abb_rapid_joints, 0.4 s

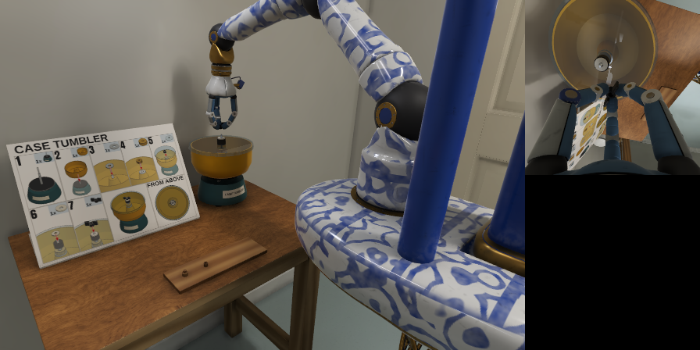R joints 15 45 27 71 -20 65 -150, 638 3 264, 5 1 -100, -95 31 -4, 11, tips 0 -15 146, 10 6 145, -12 6 145. Torso joints 572. Base. Camera -223 613 510, 68 -63 -36, -67 -74 3
MoveAbsJ [15.4,45.4,27.1,71.5,-20.4,64.8,-149.9], vmax, fine, tool0;
g_MoveTo 10.6;
Set_thumb [0.0,-14.6,146.3];
Set_index [10.2,5.8,145.3];
Set_middle [-12.1,6.3,145.3];
Set_torso [572.4];
Set_base [0.0,0.0,0.0];

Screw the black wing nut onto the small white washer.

MoveAbsJ [13.3,53.8,27.0,53.9,-22.8,76.8,-159.7], vmax, fine, tool0;
g_MoveTo 0.0;
Set_thumb [0.0,-4.5,141.3];
Set_index [7.1,0.0,142.5];
Set_middle [-8.0,-1.5,141.5];
Set_base [-0.2,0.1,0.0];
